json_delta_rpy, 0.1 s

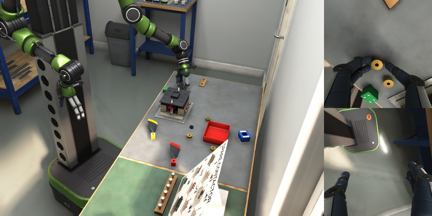R 176 -200 889, 4 -2 -100, 100 -5 4, 126, tips 0 -75 146, 12 74 147, -12 74 147. L 364 464 774, -4 2 -100, 89 -46 -5, 31, tips 0 24 145, 12 -23 147, -12 -24 147. Base. Camera 1186 -874 1732, -48 66 -58, 80 60 2

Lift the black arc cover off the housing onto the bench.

{"left": {"position": {"x": 2.0, "y": -4.8, "z": 10.3}, "rotation": {"roll": 0.0, "pitch": 0.0, "yaw": -6.9}, "grip": 0.41, "thumb": {"thumb_x": 0.0, "thumb_y": 3.0, "thumb_z": 0.0}, "index": {"index_x": 0.0, "index_y": -3.0, "index_z": 0.0}, "middle": {"middle_x": 0.0, "middle_y": -3.4, "middle_z": 0.0}}}
